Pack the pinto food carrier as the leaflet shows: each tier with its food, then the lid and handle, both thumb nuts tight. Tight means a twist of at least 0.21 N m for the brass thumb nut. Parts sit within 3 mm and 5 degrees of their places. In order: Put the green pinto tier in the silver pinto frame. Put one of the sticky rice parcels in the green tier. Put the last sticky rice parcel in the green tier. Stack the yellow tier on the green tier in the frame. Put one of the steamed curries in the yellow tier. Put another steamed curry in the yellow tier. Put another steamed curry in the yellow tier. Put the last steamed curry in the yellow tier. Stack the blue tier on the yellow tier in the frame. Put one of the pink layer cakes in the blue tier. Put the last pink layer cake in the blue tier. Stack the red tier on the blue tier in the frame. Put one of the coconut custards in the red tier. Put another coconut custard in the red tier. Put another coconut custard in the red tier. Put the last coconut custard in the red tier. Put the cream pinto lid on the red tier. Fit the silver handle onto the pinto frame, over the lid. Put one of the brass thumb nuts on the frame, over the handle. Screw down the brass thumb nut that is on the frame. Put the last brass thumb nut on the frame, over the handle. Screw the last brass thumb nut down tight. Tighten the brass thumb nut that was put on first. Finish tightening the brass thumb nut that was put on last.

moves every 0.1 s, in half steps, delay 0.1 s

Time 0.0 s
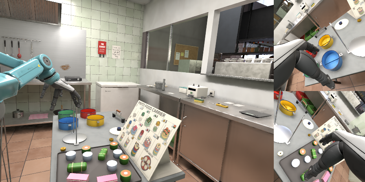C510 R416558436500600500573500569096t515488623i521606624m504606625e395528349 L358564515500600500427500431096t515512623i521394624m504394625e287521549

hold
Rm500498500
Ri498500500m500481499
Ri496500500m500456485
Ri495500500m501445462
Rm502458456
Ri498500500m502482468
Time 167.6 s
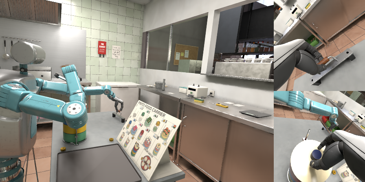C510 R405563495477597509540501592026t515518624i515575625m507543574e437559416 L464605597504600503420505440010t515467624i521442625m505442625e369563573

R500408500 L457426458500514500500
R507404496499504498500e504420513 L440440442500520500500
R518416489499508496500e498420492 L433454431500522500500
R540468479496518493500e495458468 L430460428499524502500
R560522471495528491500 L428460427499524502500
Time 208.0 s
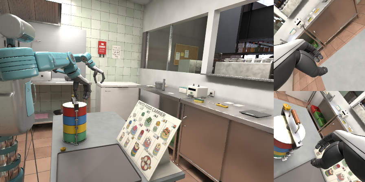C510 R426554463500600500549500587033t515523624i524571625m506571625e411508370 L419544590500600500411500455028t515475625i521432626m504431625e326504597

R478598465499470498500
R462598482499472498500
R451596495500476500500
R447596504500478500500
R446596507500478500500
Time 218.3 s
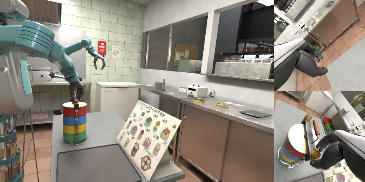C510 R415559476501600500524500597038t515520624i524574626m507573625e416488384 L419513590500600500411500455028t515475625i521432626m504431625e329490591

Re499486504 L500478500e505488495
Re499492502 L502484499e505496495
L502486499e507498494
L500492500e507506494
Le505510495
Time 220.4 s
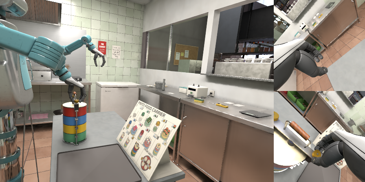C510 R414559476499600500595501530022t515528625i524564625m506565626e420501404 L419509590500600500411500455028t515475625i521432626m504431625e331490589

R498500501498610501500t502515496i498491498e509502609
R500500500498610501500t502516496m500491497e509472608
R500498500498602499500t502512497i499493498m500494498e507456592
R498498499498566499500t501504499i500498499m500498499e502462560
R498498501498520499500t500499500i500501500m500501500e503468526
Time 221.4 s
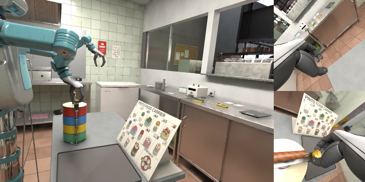C510 R414559476500600500598500482025t515526625i524565625m506566626e423485423 L419509590500600500411500455028t515475625i521432626m504431625e331490589

R499500498501388502500t500499500i500503500m500502500
R498500501501388502500e483484384
R500498500500388500500t500504500i499496500m500496500
R502500499500388500500t500506500i499494500m500494500
R502498499502396501500t500506500
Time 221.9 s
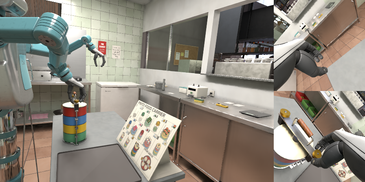C510 R414559476500600499567501574028t515525625i524568626m506568626e421478397 L419509590500600500411500455028t515475625i521432626m504431625e331490589

R502498499504436501500t500505500i500500499m500499500
R502498501502486499500t500503499i500497499m500497498e498498492
R500500500500542500500t500510497i499494498m500494497
R500500500500586500500t500515495i499491498m500492497
R502500499500606500500t501516495m500491497
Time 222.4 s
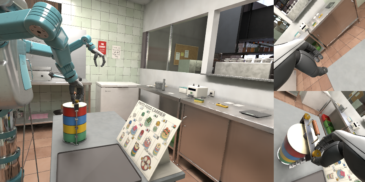C510 R414559476500600499537501593021t515529625i524564625m506565625e419475391 L419509590500600500411500455028t515475625i521432626m504431625e331490589

R502498501500610500500t501514496m499491497e520550571
R502498499500610500500e519540592
R502500499499610498500e515532606
R501500498499610498500e506530604
R501498498499610498500e500520598
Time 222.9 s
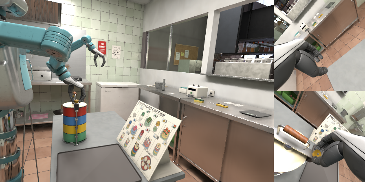C510 R414559477499600500598501520019t515530624i524563625m506565625e423488410 L419509590500600500411500455028t515475625i521432626m504431625e331490589

R501500498498610501500e496492597
R501498498498602501500t500511497i499495499m500494498e494466585
R499498496498566499500t500504499i500498499m500498499e494472554
R499498496499520498500t500499500i500501500m500501500
R499500498500460500500i500502500m500502500
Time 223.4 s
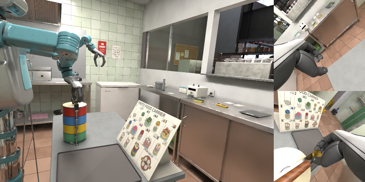C510 R414559477500600500577500437020t515529624i524563625m506565626e422486431 L419509590500600500411500455028t515475625i521432626m504431625e331490589

R499500498500414500500t500499500i500502500m500502500e508470461
R499500498500392500500t499499500i500503500m500503500
R499500498500388500500t499497500i500503500m500503500e508452423
R500500500501386502500t499497499
R498498501501386502500e494486381
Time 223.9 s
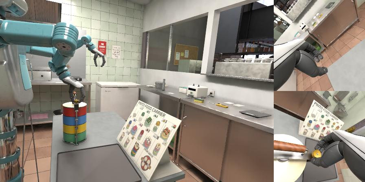C510 R415559476500600500600500500027t516526625i524567625m506568626e423479421 L419509590500600500411500455028t515475625i521432626m504431625e331490589

R496498499501386502500i500501500m500501500e484510367
R498498499502386499500t500503500i499497500m500497500e475510380
R500498500502386499500t500504501i499495500m500494500
R498498501502394499500
R499496502504432501500t500504500i500501500m500494500
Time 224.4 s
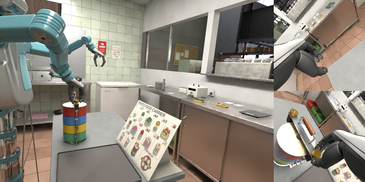C510 R414559476500600498552502585026t515526624i524566625m506567626e420476394 L419509590500600500411500455028t515475625i521432626m504431625e331490589

R498498501504482501500t500505500i500501500m500499500
R498500499500540500500t500504499i500497499m500498499
R498500499500584500500t501509498i500494499m500496498
R500498500502606499500t502514496i499491498m500491496
R501498502502610499500t503515496i499491498m500490496e519552567
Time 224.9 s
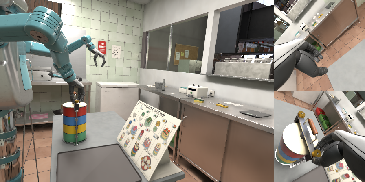C510 R414559476499600499561501579020t514529624i524565625m506564626e420482394 L419509590500600500411500455028t515475625i521432626m504431625e331490589

R501498502501612498500t503515495i498491497
R499498502499612498500e516532610
R501498502499610498500t503516495i498492498
R501498502499610498500i499492498e498530598
R498498501499610498500e495504595
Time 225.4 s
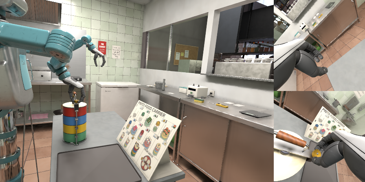C510 R414559476499600500600501501019t515529624i524564625m507562625e423490414 L419509590500600500411500455028t515475625i521432626m504431625e331490589

R501498502498602499500e495474586
R501496502498566499500e496474553
R500496500499526498500
hold
Rt503511498i499494499m499494498
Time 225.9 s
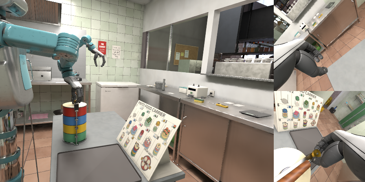C510 R414559476500600500577500437019t515529624i524564625m507563625e422488431 L419509590500600500411500455028t515475625i521432626m504431625e331490589

Rt502509498i499496499m499496498
R502496501500502500500t500503499i500498499m500499499e500488506
R502496501500496500500t500500499i500500499m501501500e500476508
R502498501500458500500t500499500i500501500m501501500e505462488
R502498501500414500500t500499500i500502500m500502500
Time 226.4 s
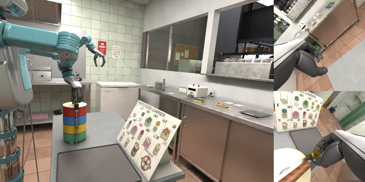C510 R414559476500600500578500437021t515527624i524564625m507563625e422486432 L419509590500600500411500455028t515475625i521432626m504431625e331490589

R500498500500394500500t500498500i500503500m500502500
R499500498500390500500t500497500i500504500m500504500
R499500498501390502500m500503500
R498500501501390502500e494488388
R498500501501390502500t500501500m500502500e484512374
